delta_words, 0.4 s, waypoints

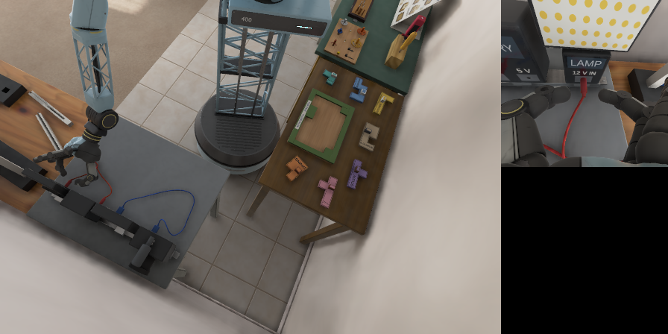R -548 1053 336, -46 51 -73, -87 -7 50, 42, tips 0 -33 158, 30 125 157, 0 32 160, -30 120 161. Base. Camera 1113, 12 92 37, 99 -13 0

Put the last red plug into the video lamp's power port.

R right 68 up 52 away 13 tipaway 7 ccw 7 tipright 5 open 7t500496499i500500500m500503499r500503497 B500500500
